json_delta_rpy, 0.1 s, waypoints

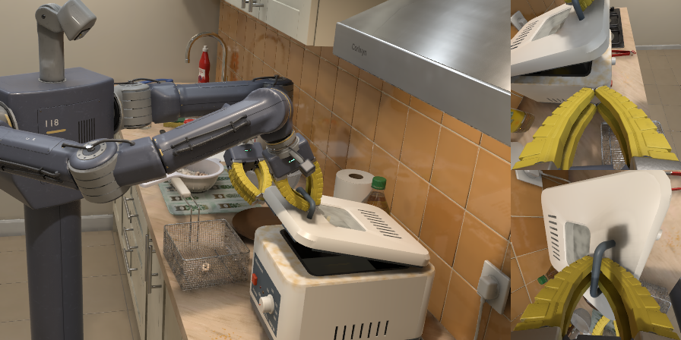R 720 180 320, 25 41 -88, -46 -75 -48, 0. L 539 234 249, 75 -32 -58, -40 -92 0, 0. Camera 1429 -859 873, -60 72 -36, 74 66 8

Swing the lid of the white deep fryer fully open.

{"right": {"position": {"x": 14.0, "y": 20.2, "z": 50.1}, "rotation": {"roll": 4.4, "pitch": -2.9, "yaw": -0.1}}, "left": {"position": {"x": 22.6, "y": -8.7, "z": 3.8}, "rotation": {"roll": 0.0, "pitch": 0.3, "yaw": 0.0}}}
